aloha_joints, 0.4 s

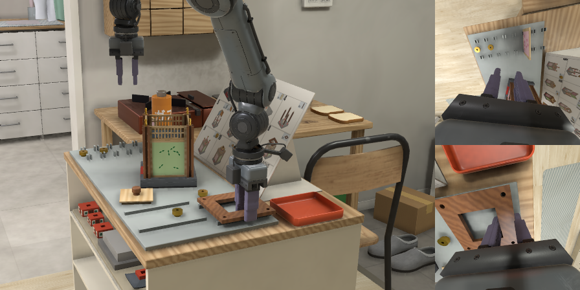R joints 62 30 -121 65 -39 -5 -50, 440 -282 794, 0 0 -100, 0 -100 0, 31. L joints 82 54 -118 117 -61 -19 40, 348 269 995, 0 0 -100, 94 -34 0, 31. Torso joints 780. Base. Camera -182 -1397 1362, 42 85 -31, 90 -44 2
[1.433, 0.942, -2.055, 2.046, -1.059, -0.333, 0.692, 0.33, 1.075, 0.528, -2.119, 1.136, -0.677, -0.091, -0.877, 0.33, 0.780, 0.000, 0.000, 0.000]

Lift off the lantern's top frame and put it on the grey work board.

[1.433, 0.943, -2.055, 2.046, -1.059, -0.333, 0.692, 0.33, 1.071, 0.525, -2.120, 1.131, -0.673, -0.089, -0.878, 0.52, 0.779, 0.000, 0.000, 0.000]
